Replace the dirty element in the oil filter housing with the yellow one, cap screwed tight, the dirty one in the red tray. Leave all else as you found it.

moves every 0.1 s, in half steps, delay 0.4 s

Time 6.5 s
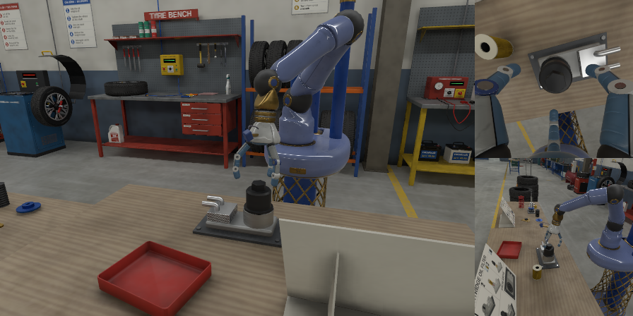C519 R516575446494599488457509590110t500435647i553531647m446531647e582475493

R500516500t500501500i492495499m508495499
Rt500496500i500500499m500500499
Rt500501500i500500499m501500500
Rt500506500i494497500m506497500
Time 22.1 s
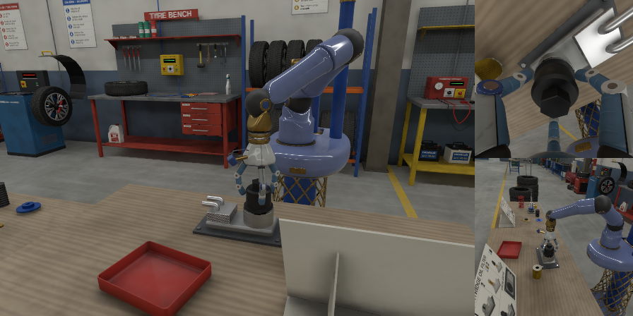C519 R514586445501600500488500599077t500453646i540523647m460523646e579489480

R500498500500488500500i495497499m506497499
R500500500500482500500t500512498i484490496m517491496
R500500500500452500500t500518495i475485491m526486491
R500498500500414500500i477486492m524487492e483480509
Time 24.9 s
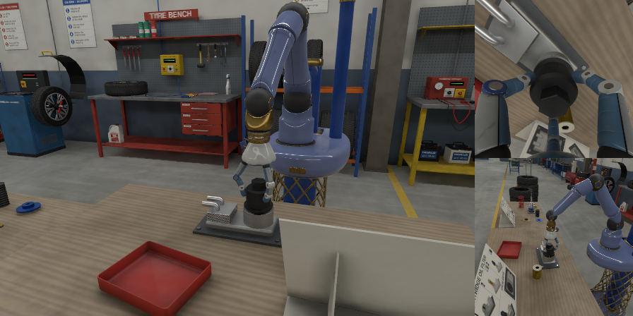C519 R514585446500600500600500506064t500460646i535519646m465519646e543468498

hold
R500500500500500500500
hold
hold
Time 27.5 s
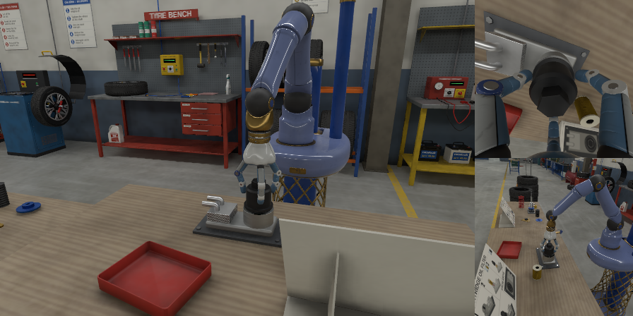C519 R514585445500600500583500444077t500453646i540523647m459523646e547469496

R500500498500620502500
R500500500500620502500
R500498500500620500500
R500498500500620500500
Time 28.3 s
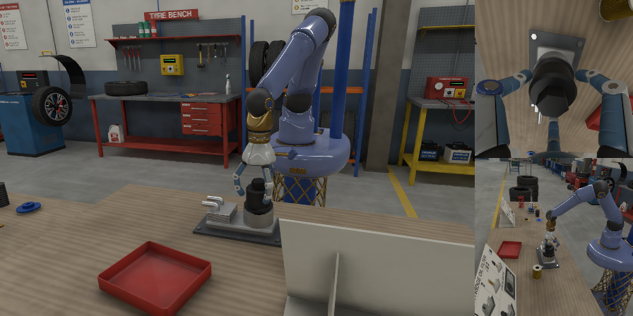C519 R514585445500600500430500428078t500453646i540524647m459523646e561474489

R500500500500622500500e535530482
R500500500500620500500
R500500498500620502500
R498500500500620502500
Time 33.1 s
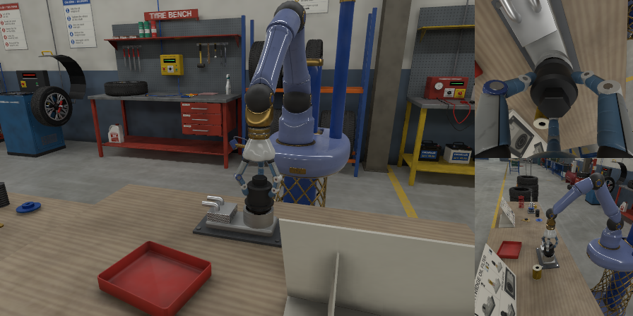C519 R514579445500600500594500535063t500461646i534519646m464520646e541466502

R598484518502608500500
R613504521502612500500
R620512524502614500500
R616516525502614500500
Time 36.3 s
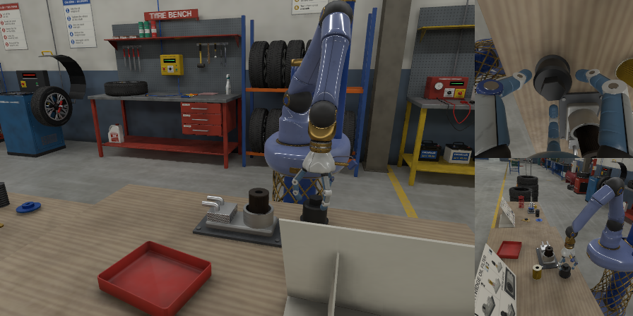C519 R558590454498600496417496444080t500452647i541524647m457524647e577464504

R397466491468596491500
R383482490465594488500
R374492489465592484500
R380504488464586482500
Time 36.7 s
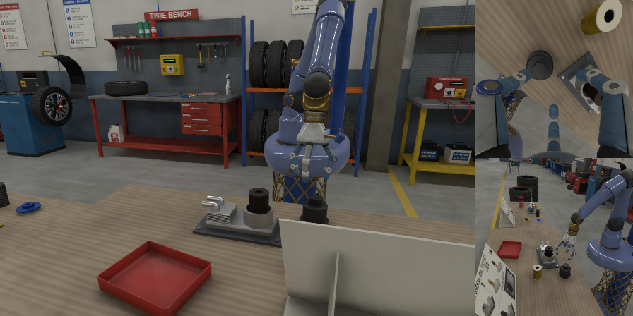C519 R550575453493598482400493499081t500452647i541524647m458524647e577458517

R412534487473560486500e444512459
R447564487485534493500e436522446
R478576488e430524449
R490568492e436524458
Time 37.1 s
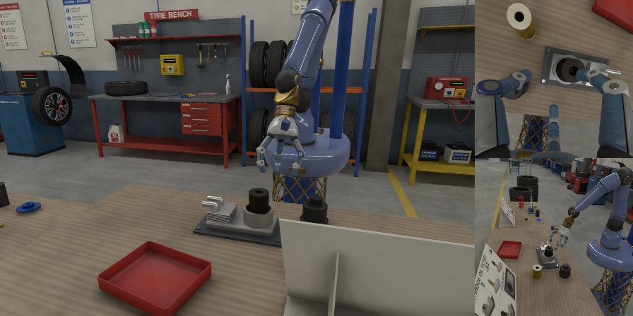C519 R526571450487593466422511561081t500452647i542524647m458524647e570456519

R497550494500500500500e465522463
R499534494e491520469
R499518496
hold
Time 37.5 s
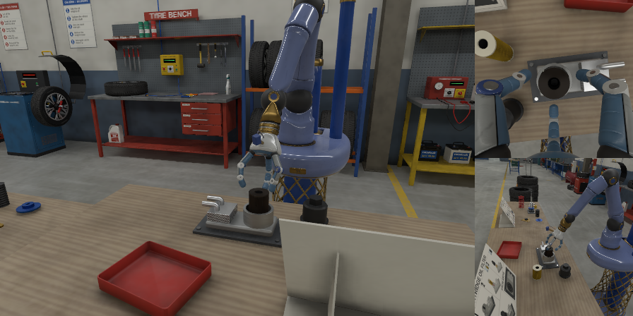C519 R515584447483590460438522576081t500452647i542524647m458524647e554461507

R500500500
hold
hold
R499496496t500506500i495497500m505497500
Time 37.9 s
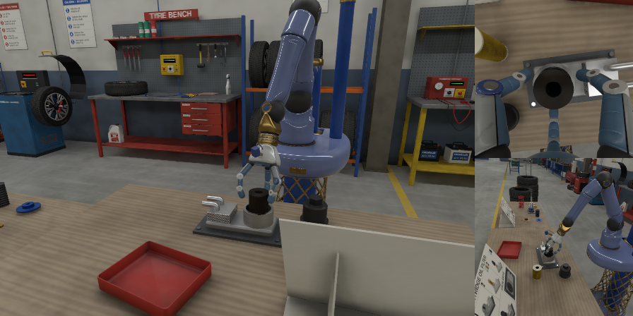C519 R515589446483590460438522576080t500452647i542524647m458524646e553463502

R499494494t500511500i490494500m510494500
Rt500512500i490494500m510494500
Rt500511500i490494500m510494500
Rt500506498i492495498m508495498
Rt500515495i480489492m522488492
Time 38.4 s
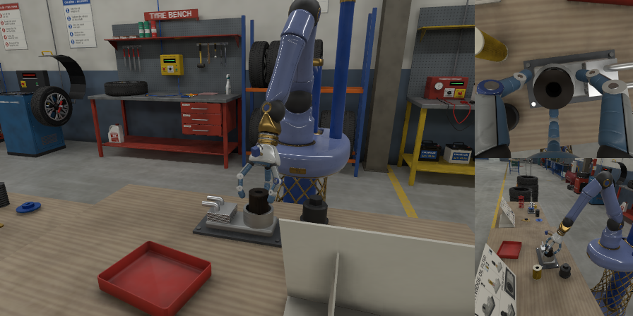C519 R515589446483590460438522576071t500457647i538522647m462522646e552463503

Rt500525489i468482482m534480482
R500498498t500527488i466481481m536479480
Rt500527488
R500494498m536479480
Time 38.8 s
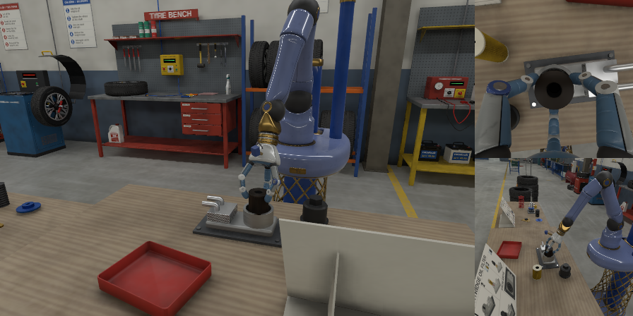C519 R515588446483590460438522576056t500465646i531518646m467519647e552463503

R500474498e490486524
R499452496e510478535
R497432494e545476537
R499422494
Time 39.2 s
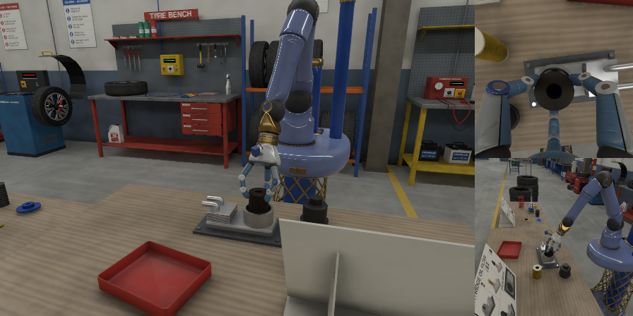C519 R515588446483590461438521576053t500467645i529517645m468519646e551463504

R494410491
R485410482496502503500
R454442457493506505500
R423478432489508506500
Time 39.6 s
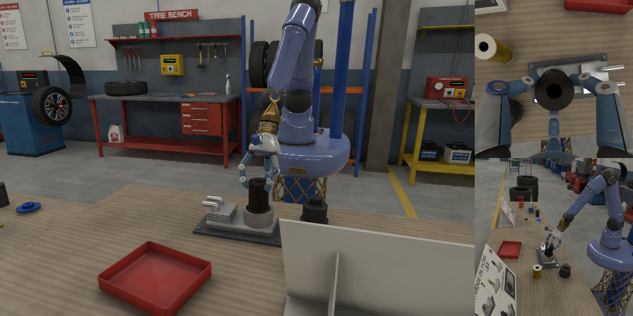C519 R515579446483590461438521576053t500467645i529518645m468519646e555460509

R405504417491510506500
R400510416490510504500
R404510415494508501500
R402510415498508500500
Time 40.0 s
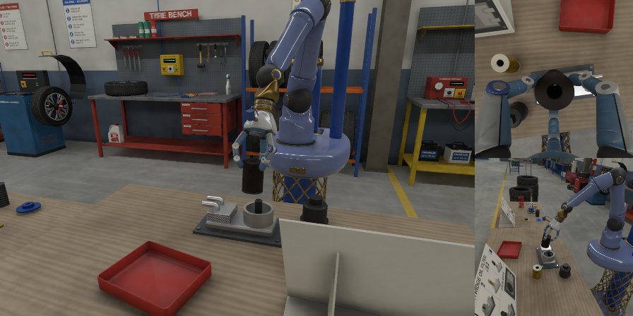C519 R509564440480589458440523577052t500467645i529517645m469517646e563457514

R402512413502508498500
R404514413503508495500
R404514415507508495500t500525490i468479482m535481481
R409520420511506492500
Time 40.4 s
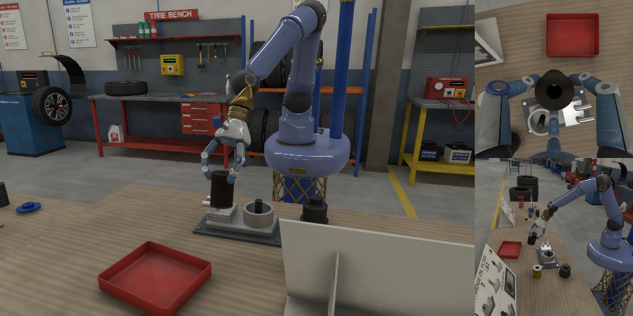C519 R488566422476587457445525580052t500467645i529517645m469517646e555467497

R428550437511504492500
R452580459507502495500
R476578480
R490556492
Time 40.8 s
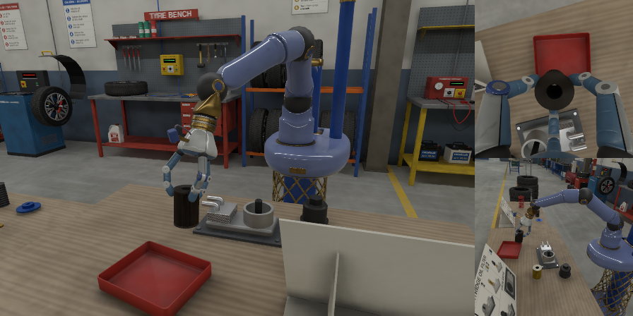C519 R468568405477590464451522584052t500467645i529517645m470518646e544487480

R498528498t500525490i467481482m533481482
R500512500
hold
hold
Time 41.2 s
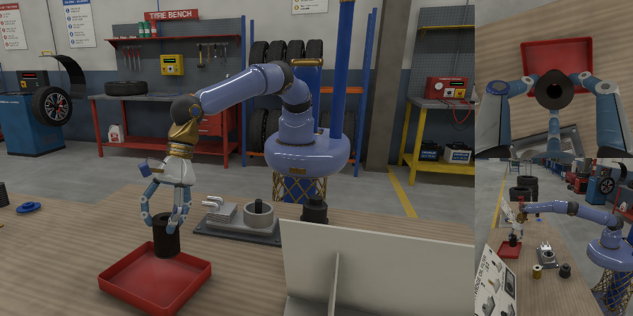C519 R459583397480593469453518586052t500467645i530516645m470518646e528511473

hold
R500524500502502498500
R500548500505502495500
R500556498505500493500
R498546498505500495500
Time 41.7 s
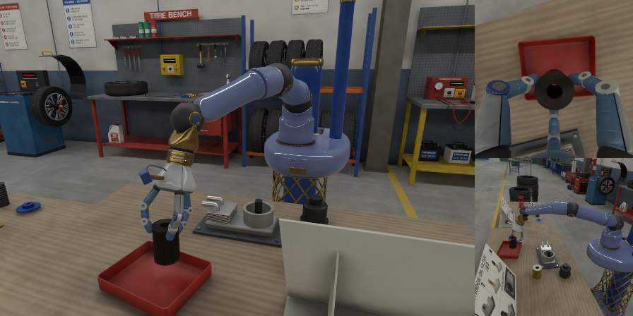C519 R459585397479593468453519586052t500467645i530517645m470518646e529511473

R500532500
R500520500
R500510500
hold
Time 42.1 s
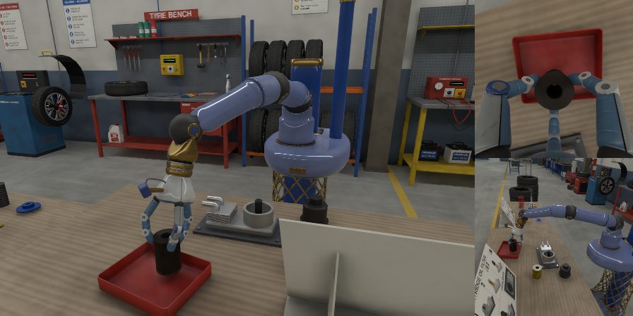C519 R459593396482594471454518587052t500467645i530517645m470518646e525518472

hold
Rt500519493i474486488m525484488
R498506500t500506498i491495497m509494497
Rt500499500i500500501m500501500
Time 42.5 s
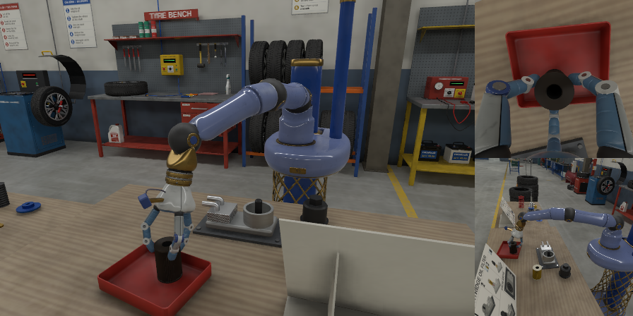C519 R459597396482594472454517587052t500467645i530516645m470518646e524522472

Rt500499500i501500500m499501500
R500504502t500499500i501501500m499501500
R500500502t500499500i501501500m498501500
R500486502t500495500i505503500m495503500
R500470502t500487501i510507501m490506501
R503442506t500486501i511507501m489506501
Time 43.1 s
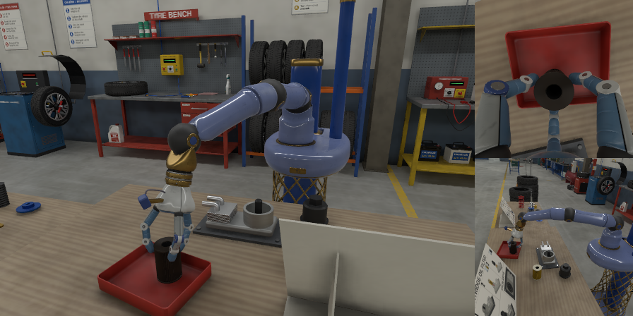C519 R459597396483594472454517587056t500464645i532517646m468518646e524522472

R509416507498498500500
R535410512494496501500e555412503
R564420517491492506500
R595448522487488508500
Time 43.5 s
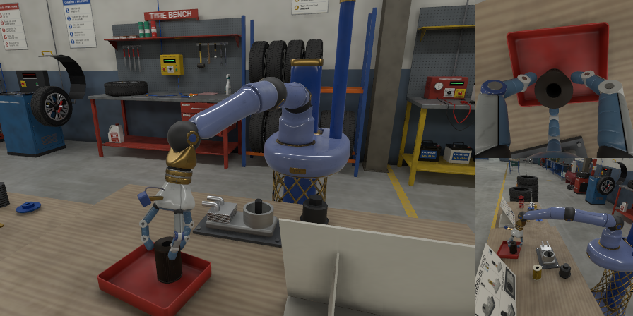C519 R459595397483594472454517587067t500459646i536520646m464521646e524520472

R614476525485484509500
R622494528487482508500
R627498529489482508500
R624500527493482505500
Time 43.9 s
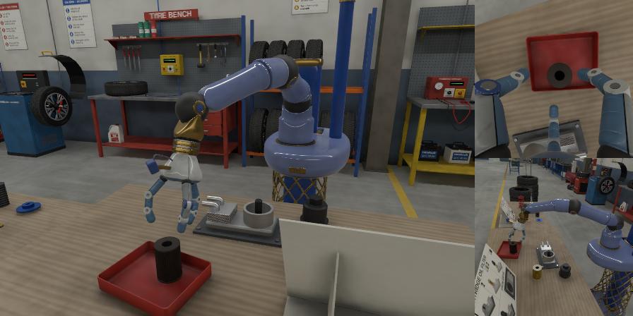C519 R466578399482593467451520585085t500449646i544525647m456525647e535502473

R622500526495482505500
R622504526499480504500
R622506526500480502500
R622508526504480499500
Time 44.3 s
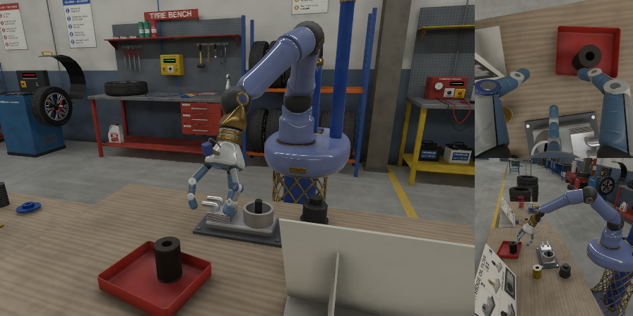C519 R491575404481587455439526575085t500449646i544525647m456525647e552481482

R620510524506478499500
R611518521506478499500
R598528516506482497500
R562534508506488497500
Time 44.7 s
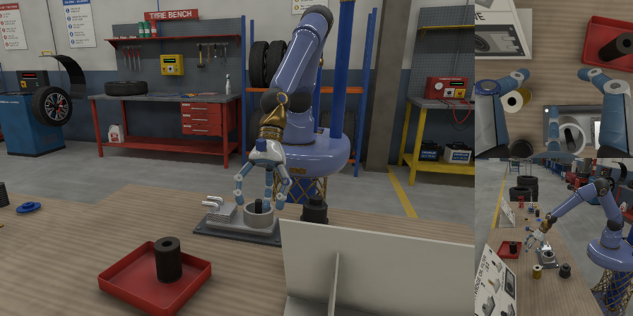C519 R517576409485585450429526565085t500449646i544525647m456525647e560470492

R524536500
R503524495
R500510498
hold
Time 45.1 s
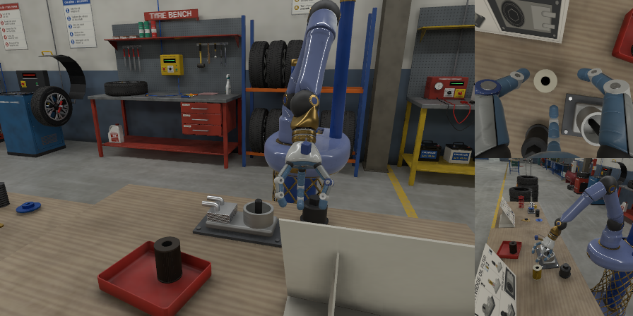C519 R541579414493587451420524555085t500449646i544525647m456525647e566467496

hold
hold
R496518490506500499500t500501500i499500500m501500500
R495538481510500498500t500505500i495497500m505497500
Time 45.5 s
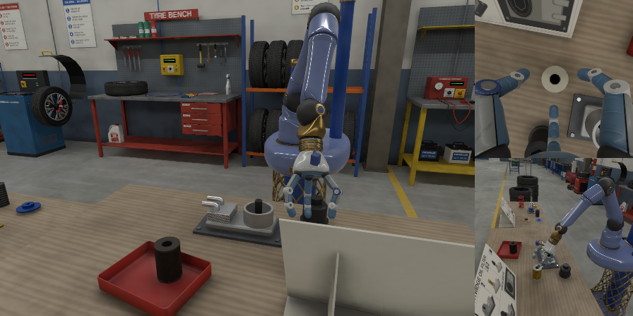C519 R544584413494588452419524553085t500449646i544525647m456525647e565469494

R494552479508500499500t500502500i499499500m501499500
R496552487t500505500i494497499m505497499
R497542492t500499500i501501500m499501500
R499530494
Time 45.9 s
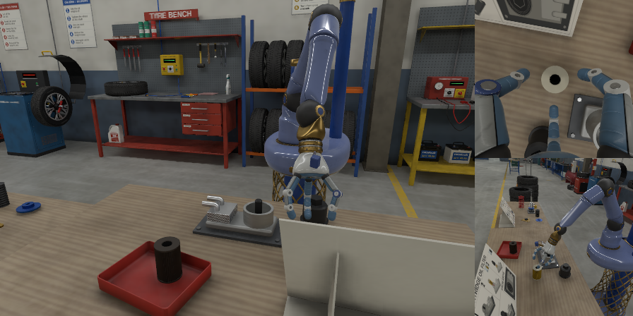C519 R543587413495589455419523554085t500449646i543525647m456525647e566471492

R500516498
R500504500
hold
hold
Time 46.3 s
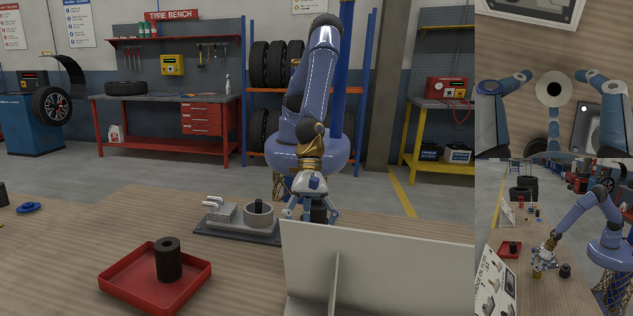C519 R543597409495590457419522555079t500452646i541524646m459524647e564479484

R500500500t500503500i498498500m502498500
R500502500t500508500i493496500m507496500
Rt500512500i490494500m510494500
Rt500512500i490494500m510494500
Rt500501500i498499500m502499500
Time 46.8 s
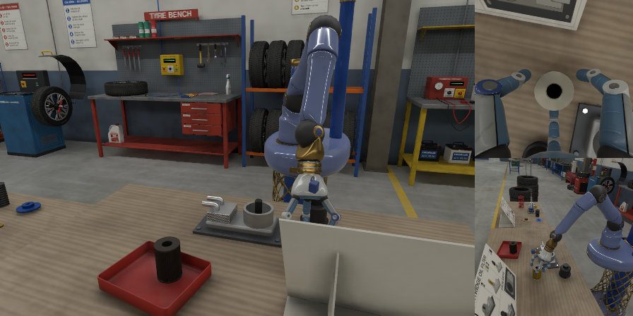C519 R543598409495590457419522554081t500451646i542524647m458525647e563479484

Rt500508498i488493497m512493497
Rt500520494i475486490m526485490
R500498500t500531488i463479480m537479480
Rt500530487i463479479m537479479
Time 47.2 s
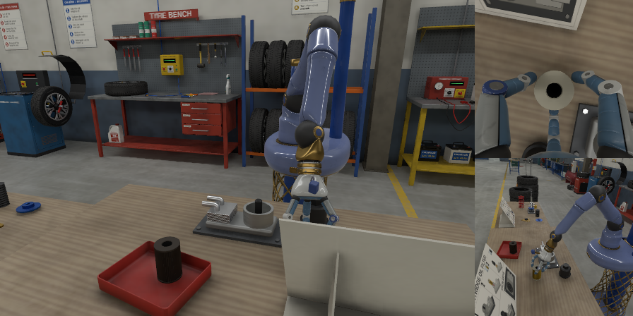C519 R543598409495590457419522554059t500463646i533519647m467519647e563479484

R500494500i464478479m535480479
R500476500t500527489i466478481m534481481
R500450500t500526489i467478481
R498418500t500525490m533482482
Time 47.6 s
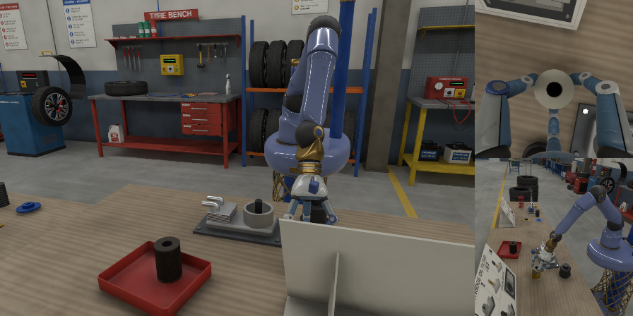C519 R543598409495590457419522554053t500465646i530518646m470517646e563479484

R495396507500502500500i467479482
R480388526502506500500
R463400547504512499500i468479482m532482483
R443424571504518499500t500524490
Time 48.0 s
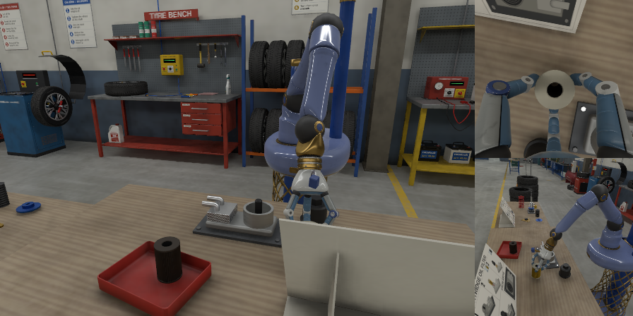C519 R543593409495590457419522554053t500466645i530519646m470517646e566477486

R434452587506520501500
R425470596506522501500
R425482596506524499500
R427494594506524499500
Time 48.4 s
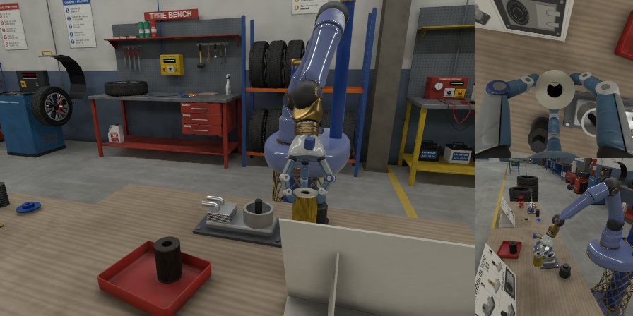C519 R539572415494590458422522558053t500466645i530518646m470517646e572467498

R435508582506520501500t500525490i467478482m533483482e486488525
R459524554504512501500e490500502
R480532526502506502500
R493524507
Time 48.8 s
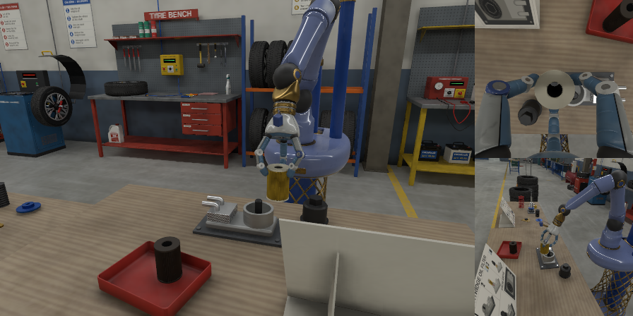C519 R524565434489592461432521570053t500466645i530518646m470517646e568459510

hold
hold
hold
hold
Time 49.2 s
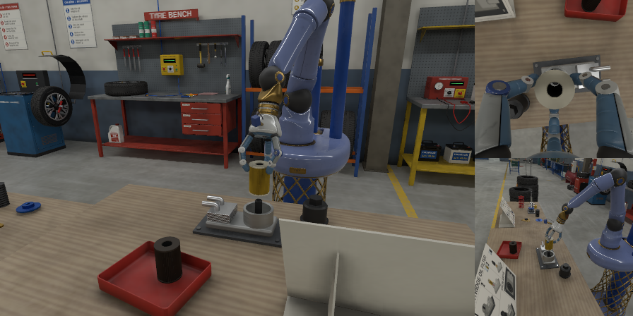C519 R515569445485592465439520576053t500466645i531518646m471518646e565458513

R500506502
R501512504500500498500
R501516504
R501518504
R501520504
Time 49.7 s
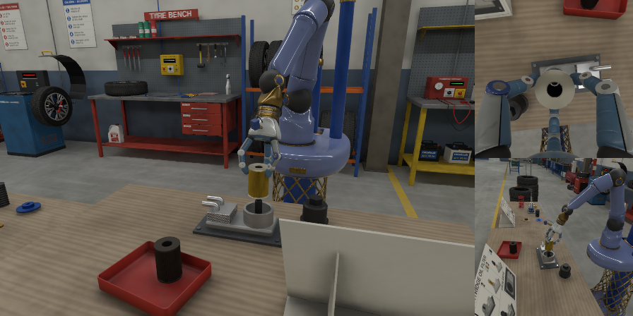C519 R515570446485592465439519577053t500466645i531518646m471518646e565458512

R498522502
R500530500
R500536502
R500542502
